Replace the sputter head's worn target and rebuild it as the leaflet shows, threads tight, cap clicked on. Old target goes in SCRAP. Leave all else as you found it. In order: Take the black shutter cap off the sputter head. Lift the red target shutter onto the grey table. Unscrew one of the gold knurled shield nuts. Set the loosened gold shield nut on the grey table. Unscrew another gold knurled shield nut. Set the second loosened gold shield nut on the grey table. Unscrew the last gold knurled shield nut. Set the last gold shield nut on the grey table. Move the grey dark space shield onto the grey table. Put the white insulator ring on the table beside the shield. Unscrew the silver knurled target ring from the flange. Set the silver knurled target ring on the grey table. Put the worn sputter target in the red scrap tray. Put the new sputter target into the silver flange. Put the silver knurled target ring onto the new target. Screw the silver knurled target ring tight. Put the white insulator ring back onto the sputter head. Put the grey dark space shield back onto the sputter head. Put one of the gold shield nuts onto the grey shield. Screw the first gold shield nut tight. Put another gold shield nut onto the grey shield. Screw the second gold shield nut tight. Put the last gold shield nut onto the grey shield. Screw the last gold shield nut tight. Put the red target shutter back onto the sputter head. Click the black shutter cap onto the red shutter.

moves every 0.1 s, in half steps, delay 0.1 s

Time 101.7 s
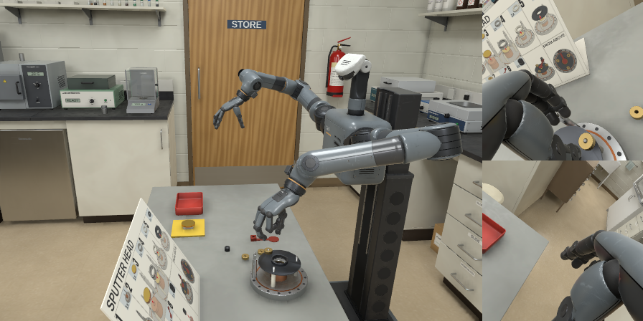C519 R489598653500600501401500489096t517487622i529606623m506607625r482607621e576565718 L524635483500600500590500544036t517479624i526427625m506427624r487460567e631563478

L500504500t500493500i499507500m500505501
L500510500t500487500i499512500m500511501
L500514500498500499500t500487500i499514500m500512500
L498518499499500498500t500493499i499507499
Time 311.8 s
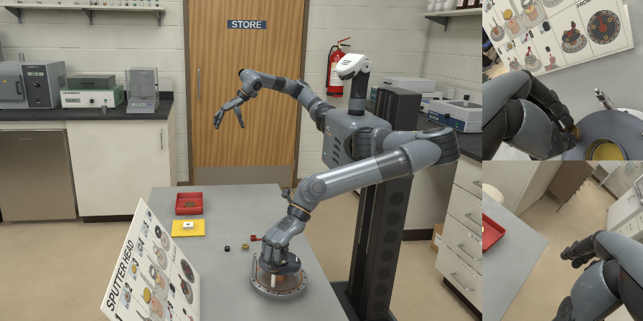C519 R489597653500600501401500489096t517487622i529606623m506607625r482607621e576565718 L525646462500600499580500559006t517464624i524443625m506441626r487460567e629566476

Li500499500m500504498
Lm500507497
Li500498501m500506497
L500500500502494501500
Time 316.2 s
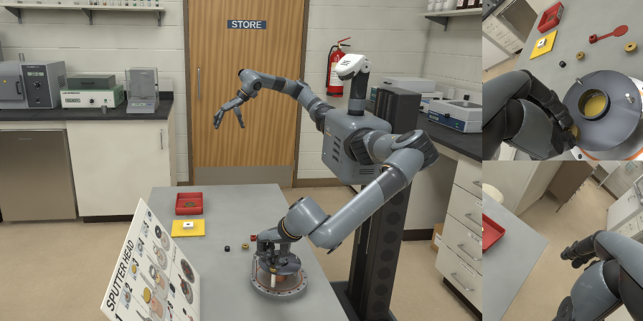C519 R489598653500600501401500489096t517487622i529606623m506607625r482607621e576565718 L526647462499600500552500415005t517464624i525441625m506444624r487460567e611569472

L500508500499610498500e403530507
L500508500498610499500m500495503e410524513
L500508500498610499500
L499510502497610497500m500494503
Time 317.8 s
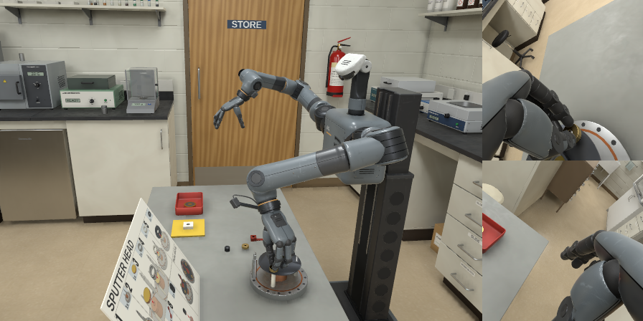C519 R489598654500600500401500489096t517487622i529606623m506607625r482607621e576565718 L525646462499600500457500590006t517464624i525441625m506443624r487460567e597566474

L498514499500612500500i500504498
L500514500500610500500
L499514502500606500500m500491505
L501514502500598500500
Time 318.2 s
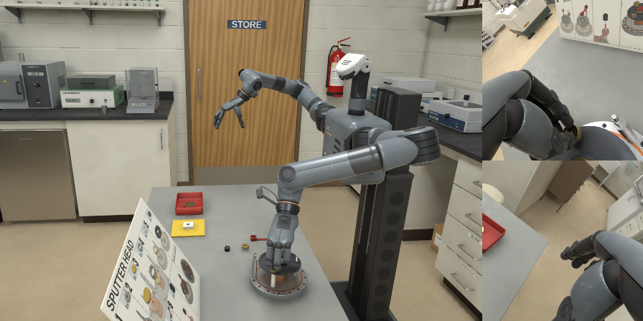C519 R489597653500600500401500489096t517487622i529606623m506607625r482607621e576565718 L525646462500600500536501593006t517465624i524442625m506443624r487460567e618565474

L501508502500582500500m500490505
L501498502500548500500
L500492500i500502500
L498494499i500498501
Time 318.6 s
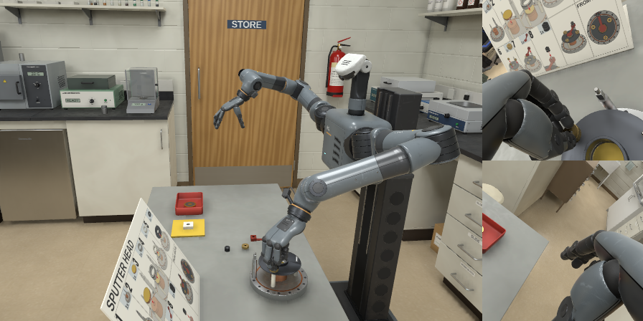C519 R489597653500600501401500489096t517487622i529606623m506607625r482607621e576565718 L526646462500600500581500559006t517464624i524445623m506440626r487460567e629565476

Lm500504498e504506499
Lm500508496
hold
L502500499m500504498
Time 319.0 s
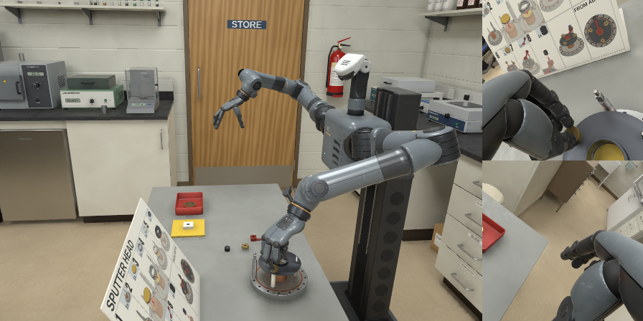C519 R489597653500600501401500489096t517487622i529606623m506607625r482607621e576565718 L525645462500600500581500558008t517464624i524443624m506438627r487460567e630566476

hold
L499500502500494500500
L499502502500472500500
L499502502501446498500
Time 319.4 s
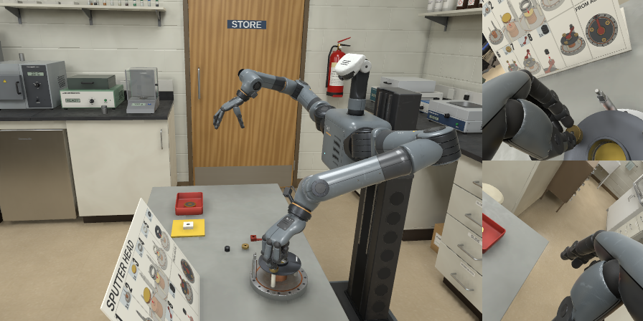C519 R489598653500600501401500489096t517487622i529606623m506607625r482607621e576565718 L526645462500600500580500560006t517464624i524443624m506442625r487460567e630566476

L498502501501418498500
L496502501501398498500
L498500501501390498500
L498500501501388498500
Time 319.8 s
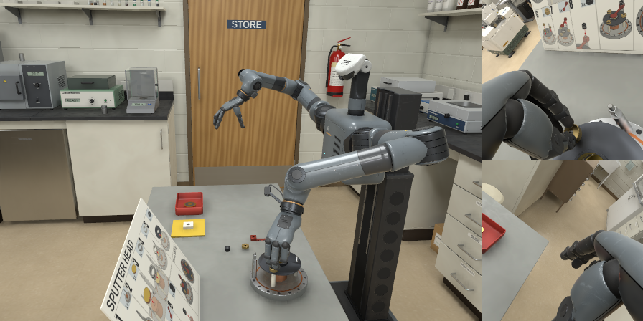C519 R489598653500600501401500489096t517487622i529606623m506607625r482607621e576565718 L525645462500600501526499596006t517464624i524443624m506442625r487460567e613565473

L499500502501388498500
L499498502501388498500e400504508
L499498502501388496500
L496496501501388496500
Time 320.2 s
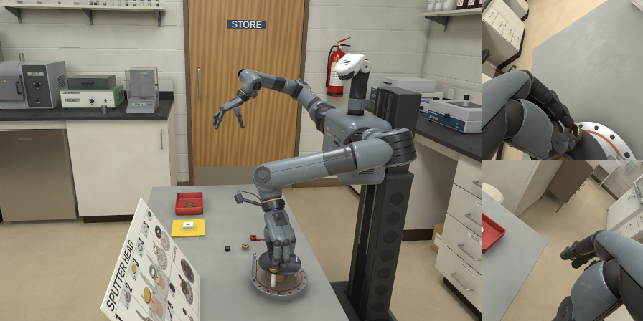C519 R489598653500600501401500489096t517487622i529606623m506607625r482607621e576565718 L525645462499600501455499590006t517464624i524443624m506442625r487460567e598566474

L498502501501390498500
L500502500501390498500
L502500499502390499500
L501498498502390501500
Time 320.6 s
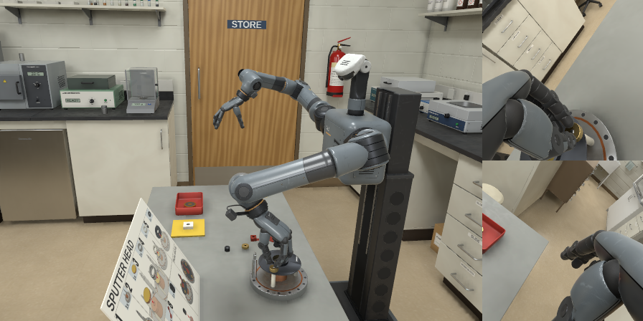C519 R489598653500600501401500489096t517487622i529606623m506607625r482607621e576565718 L525645462500600499404500527006t517464624i524443624m506442625r487460567e584570476

L501498496502390501500
L501498496502390501500
L503498497502390501500
L503498497502390501500
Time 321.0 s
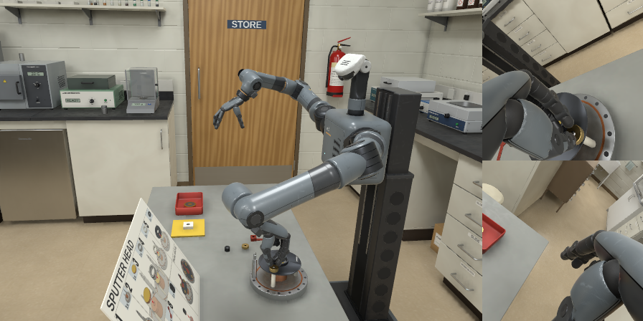C519 R489598653500600501401500489096t517487622i529606623m506607625r482607621e576565718 L525645462500600499421500439006t517464624i524443624m506442625r487460567e583577475

L503498497502390501500e560492483
L502498499501390502500
L502498499501390502500
L502498499501390502500
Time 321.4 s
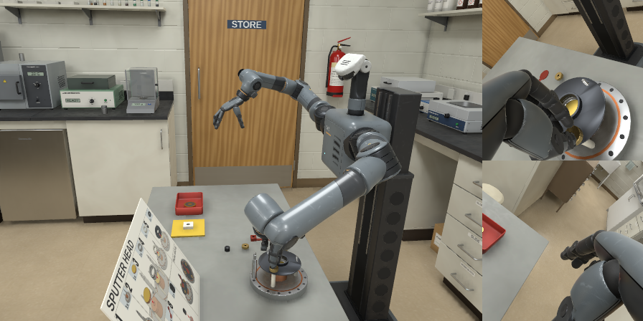C519 R489598653500600501401500489096t517487622i529606623m506607625r482607621e576565718 L525645462501600499482499402006t517464624i524443624m506442625r487460567e593576472

L502500501501390502500
L501500502501390502500
L501500502501390502500
L501500502499392502500
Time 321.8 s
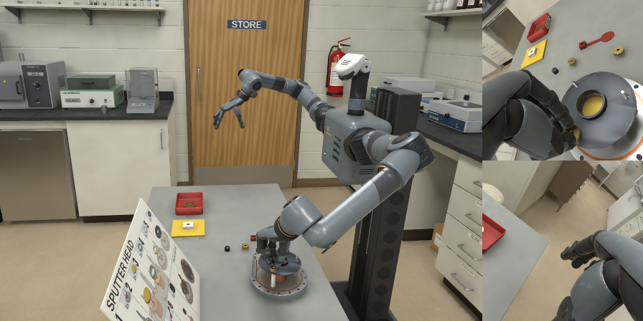C519 R489598653500600501401500489096t517487622i529606623m506607625r482607621e576565718 L526646462501600500560499420006t517464624i524443624m506442625r487460567e613568472

L501500502499400502500e569470523
L501498502499410504500
L499500504499438504500
L499508502499474502500
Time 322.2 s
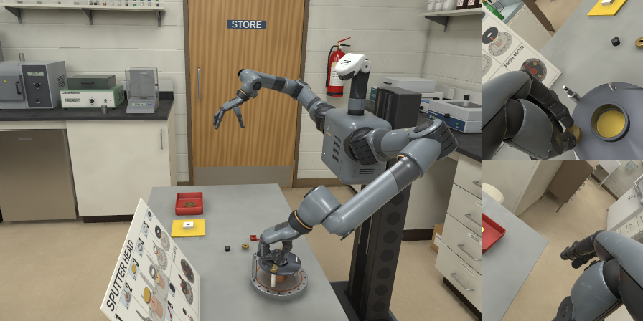C519 R489597653500600501401500489096t517487622i529606623m506607625r482607621e576565718 L526646462501600500598499482006t517464624i524443624m506442625r487460567e627561477

L498512499500500500500
L500514500500512500500
L502510501500530500500
L502510499500554500500
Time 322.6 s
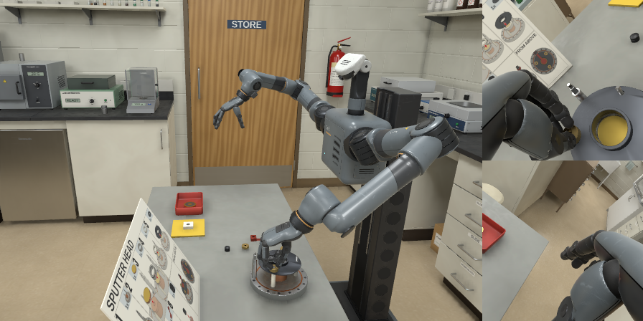C519 R489598653500600501401500489096t517487622i529606623m506607625r482607621e576565718 L525647463500600500600500490005t517464624i524443624m506443624r487460567e627561477

L501512498499578498500i500499500
L501510498499598498500
L500510500498608499500i500499501
L500510500498610499500i500499501m500499500
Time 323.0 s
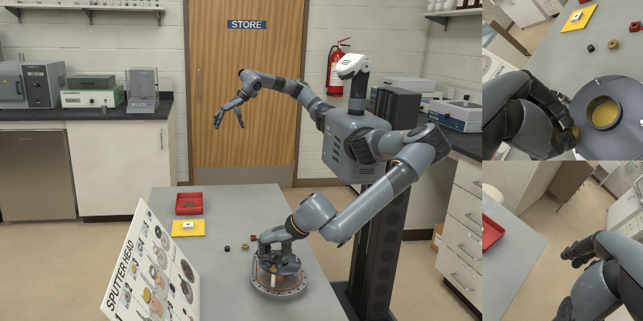C519 R489598654500600500401500489096t517487622i529606623m506607625r482607621e576565718 L526647462500600500581500441005t517464624i524443624m506443624r487460567e619565474

L502508499499610498500
L502508499499610498500i500498501
L500510500498610499500
L500510500496612499500i500498501
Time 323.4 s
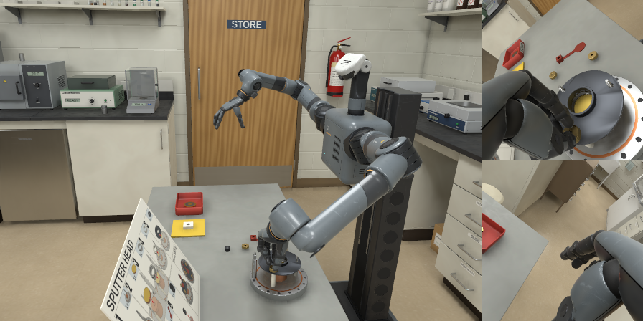C519 R489598654500600501401500489096t517487622i529606623m506607625r482607621e576565718 L525647462499600500513501401006t517464624i524443625m506442624r487460567e600574471

L500512500496610499500i500497501e419518518
L500512500496610499500e433504519
L500512500496610499500e448496517
L498514499498610499500i500496501e469488515
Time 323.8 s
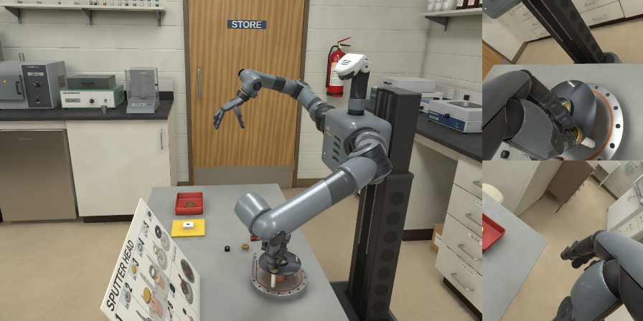C519 R489598654500600500401500489096t517487622i529606623m506607625r482607621e576565718 L525646462499600500436500423005t517464624i524444624m506442624r487460567e584577475

L498514499498610499500i500495501
L498514499498610499500
L499514498498612499500
L497514497498612501500i500496501
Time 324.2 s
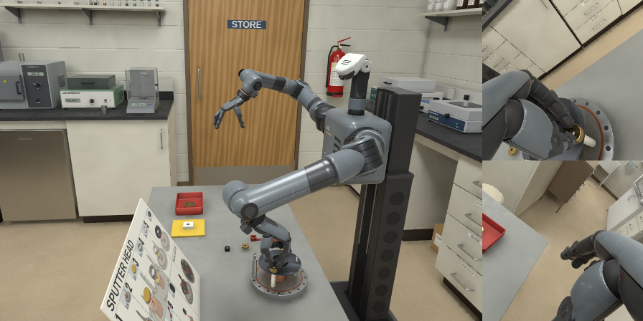C519 R489598654500600500401500489096t517487622i529606623m506607625r482607621e576565718 L525646462500600500400500503006t517464624i524443624m506442624r487460567e582572476

L499514498498610501500
L499514496500610500500i500497501
L497516495500610500500
L497514497500610500500
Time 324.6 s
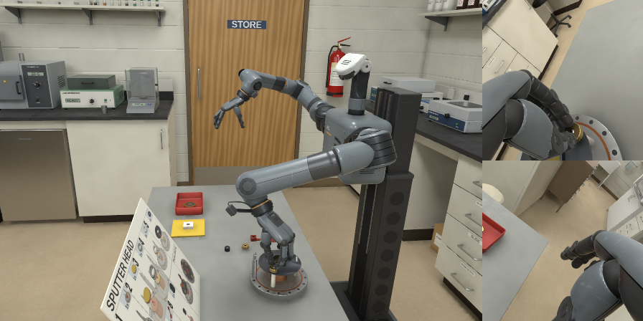C519 R489598654500600500401500489096t517487622i529606623m506607625r482607621e576565718 L526646462500600499426500568006t517464624i525441624m506442624r487460567e590568475

L495514497500612500500
L495516497500612500500
L496512501500610500500i500498501
R498500499 L498512501500610500500i500499501
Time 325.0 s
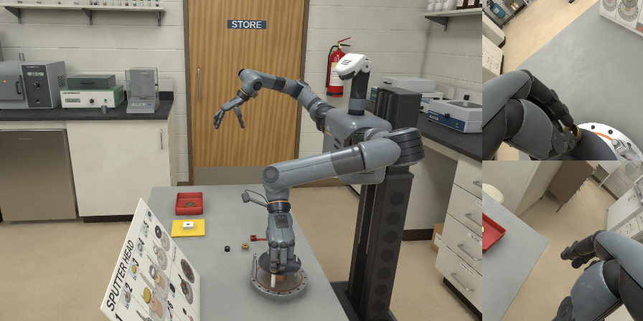C519 R489597653500600500401500489096t517487622i529606623m506607625r482607621e576565718 L525647462500600500498500600007t517465624i525441625m506441625r487460567e608566473

L498510501499606502500t498500500m500502500e588498513
L498510501499600502500i500501500e571502515
L495506503498582501500t496501501i500502500m500501500e549504511
L495494505498546499500i500503499
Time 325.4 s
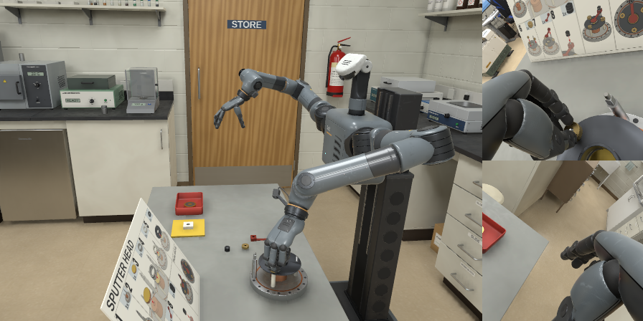C519 R490597653500600501401500489096t517487622i529606623m506607625r482607621e576565718 L526647461500600500568500573005t519463623i525439626m506444624r487460567e626565476

L497490505t497502501i500503500
R498502499 L499490504t500501500
Li500501500
Lt502500499i500500499
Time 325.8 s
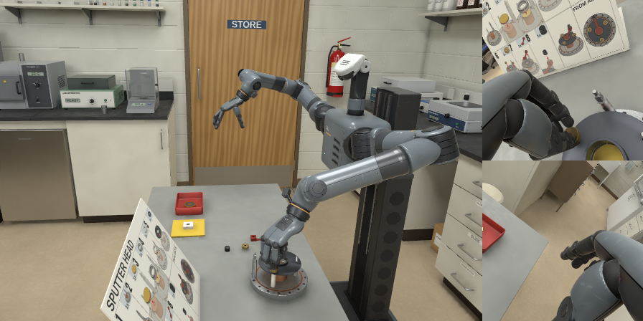C519 R489598654500600501401500489096t517487622i529606623m506607625r482607621e576565718 L525646462501600500582500558006t515465624i524442625m506443625r487460567e629565476

L503500497
hold
hold
R500500500 L500478506500492500500t500505500i500495500m500495500
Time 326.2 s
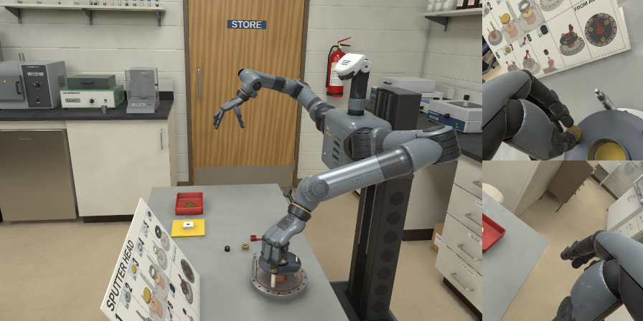C519 R489597653500600501401500489096t517487622i529606623m506607625r482607621e576565718 L525645462500600500582500558006t517464623i524442624m506443625r487460567e630565477

L498460516500482500500t500510500i501490500m500489500
R501500502 L493464535502454501500t500515500i501485500m500484500
L490478553502426499500
L486490560501412498500
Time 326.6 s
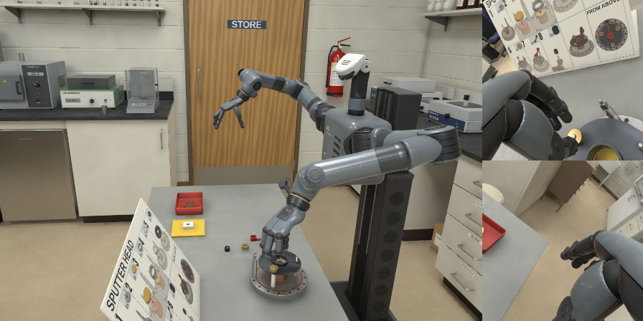C519 R489597653500600501401500489096t517487622i529606623m506607625r482607621e576565718 L525639466500600501570500571024t517473623i525433624m506433625r487460567e629564476

L485498562501406498500
L488502561501402498500
L488502559501402496500
L489502557501402496500e376506514
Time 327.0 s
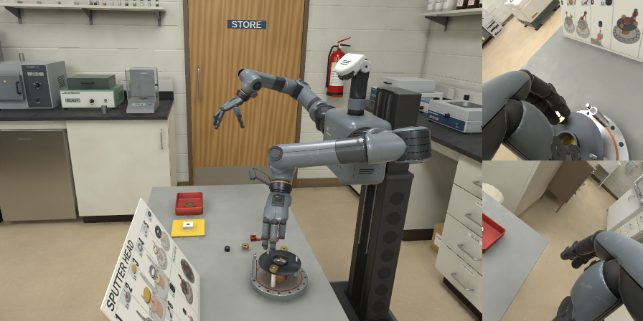C519 R489598653500600501401500489096t517487622i529606623m506607625r482607621e576565718 L523638478499600501509499600037t517480623i526426624m506426625r487460567e607564473

L489502555501402496500e389508522
L489500555501402496500e404516524
L491502556501402496500e421520524
L490508553501402496500e436518524
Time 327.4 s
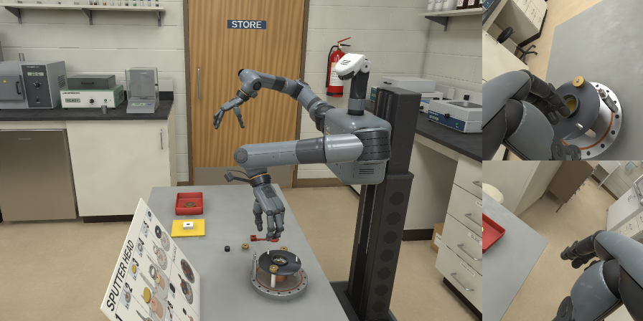C519 R489598653500600501401500489096t517487622i529606623m506607625r482607621e576565718 L520637491499600500433500574038t517480623i526426624m506426625r487460567e580568478

L490512553502402499500e449514521
L490520551502402499500e463518515
L490530545502402499500e478526506
L491542541502402499500e492530498
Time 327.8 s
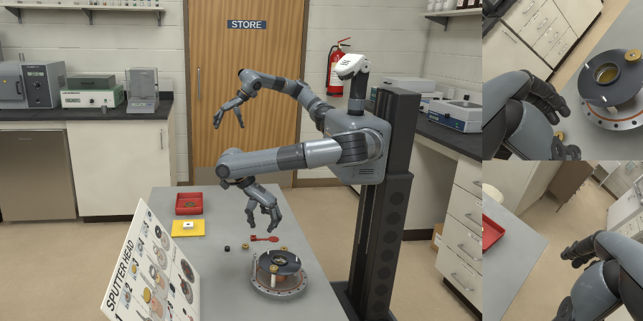C519 R489597653500600501401500489096t517487622i529606623m506607625r482607621e576565718 L519640501500600499402500520038t517480623i526426624m506426625r487460567e573570481

L492548537502402499500
L492546531502416501500
L493540525502434501500
R500500500 L496526515502460501500
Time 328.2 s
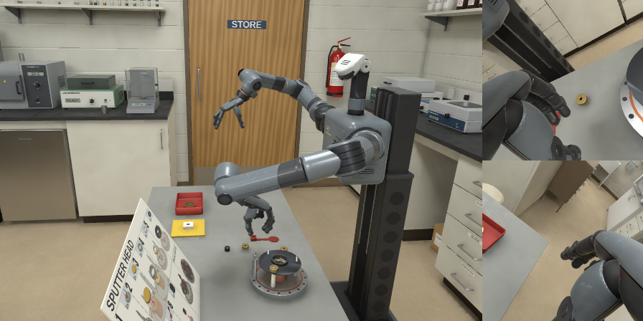C519 R489598653500600501401500489096t517487622i529606623m506607625r482607621e576565718 L517649510501600499412500453038t517480623i526426624m506426625r487460567e573576480

hold
hold
hold
L524500504
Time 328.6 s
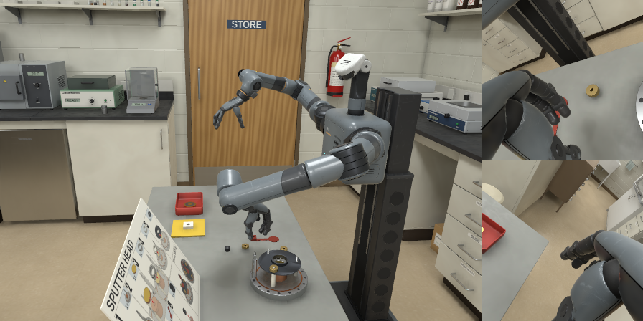C519 R489598653500600501401500489096t517487622i529606623m506607625r482607621e576565718 L517653512500600500421500439038t517480623i526426624m506426625r487460567e574578479

L549500509
L565500511499498502500
L572498511
L563500511
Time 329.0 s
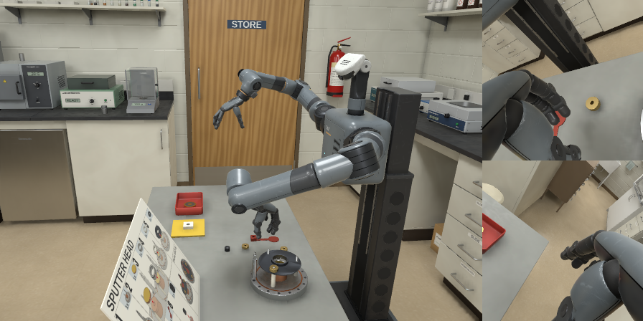C519 R489598653500600501401500489096t517487622i529606623m506607625r482607621e576565718 L525653513499600500421499438038t517480623i526426624m506426625r487460567e581576476

L547500509
L526500505
hold
hold
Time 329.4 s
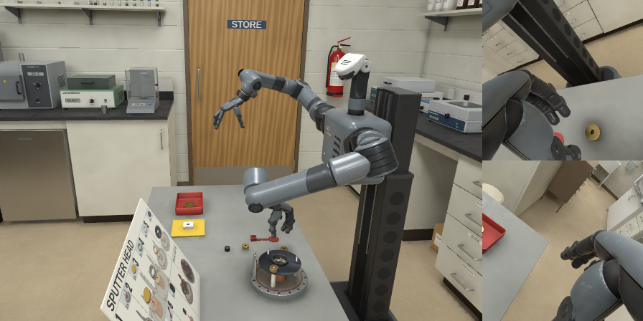C519 R489598653500600501401500489096t517487622i529606623m506607625r482607621e576565718 L536653515499600500421499438038t517480623i526426624m506426625r487460567e590573474

L500500500
L502502499
L505514495
L508526492
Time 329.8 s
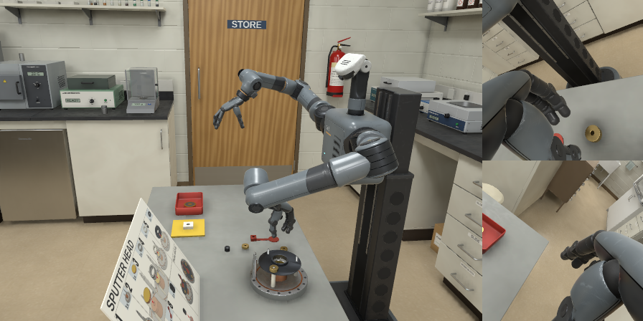C519 R489598653500600501401500489096t517487622i529606623m506607625r482607621e576565718 L536653515499600500421500438038t517480623i526426624m506426625r487460567e590574474

L511536490501500498500
L513542491
L510542492
L508538494
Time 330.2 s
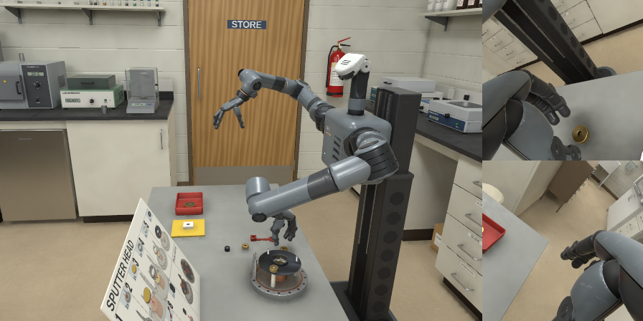C519 R489598653500600501401500489096t517487622i529606623m506607625r482607621e576565718 L538660513500600500421501438038t517480623i526426624m506426625r487460567e590576473

L503530497
L500522500
L500512500
hold
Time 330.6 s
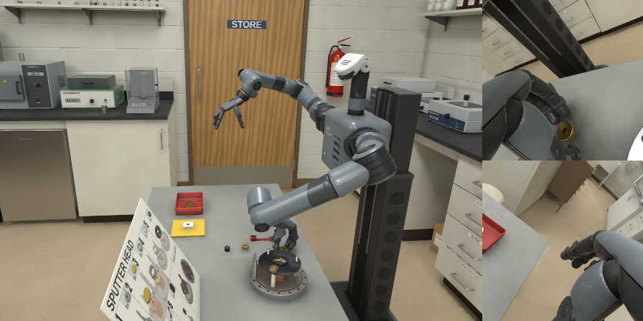C519 R489598653500600501401500489096t517487622i529606623m506607625r482607621e576565718 L539667512500600501421501438038t517480623i526427624m506426625r487460567e588578473

hold
hold
Lt500495500i500504500m500505500
hold
Lm500505500
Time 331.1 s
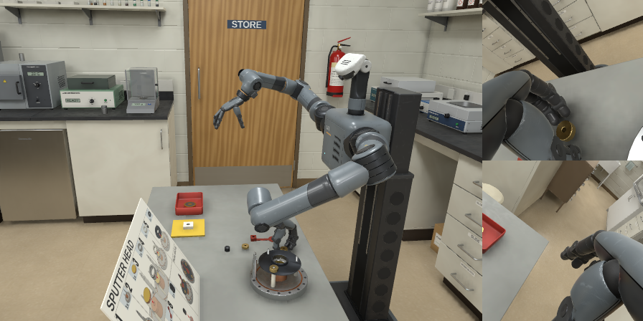C519 R489598653500600501401500489096t517487622i529606623m506607625r482607621e576565718 L539667512500600500421500438033t517479623i526428624m506430625r487460567e588578473

Lt500496500i500504500m500505500
Lt500496500i500504500m500505500
Lt500496500i500504500m500505500
Lt500495500i500505500m500505500
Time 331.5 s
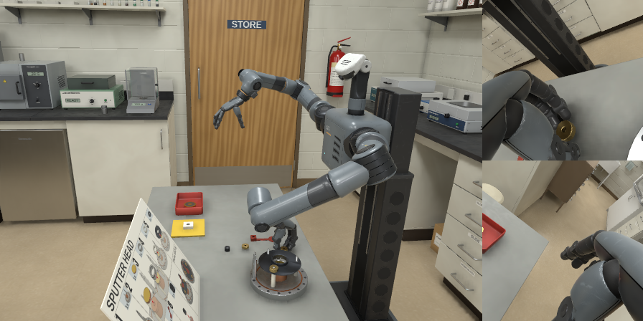C519 R489598653500600501401500489096t517487622i529606623m506607625r482607621e576565718 L539667512500600500421500438027t517477624i525432625m506435625r487460567e588578473

Lt500495500i500504500m500505500
Lt500495500i500505500m500505500
Lt500494500i500505500m500505500
Lt500493500i500505500m500505500
